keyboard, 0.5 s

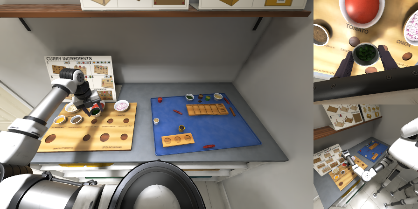R -340 488 388, 1 100 -1, 85 0 52, 56. Base. Head 0 48. Camera 584, 0 74 67, 100 0 0

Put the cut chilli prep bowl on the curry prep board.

> a29 f3 s9 x6
